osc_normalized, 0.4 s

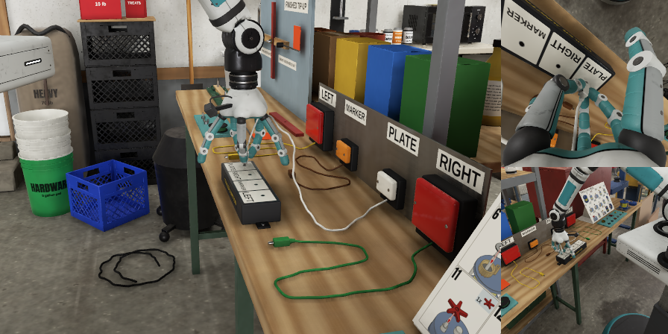R 528 309 69, 1 0 -100, -4 100 0, 12, tips 0 -11 145, 89 -29 145, 4 13 146, -11 14 144, -89 -29 145. Base. Camera 690 -724 413, -13 93 -34, 99 14 0

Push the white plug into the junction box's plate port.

[-0.020, 0.004, 0.001, 0.000, 0.000, 0.000, 1.00, 0.000, 0.000, 0.000, 0.000, 0.000, 0.000, 0.000, 0.000, 0.000, 0.000, 0.000, 0.000, 0.000, 0.000, 0.000, 0.000, 0.000, 0.000]
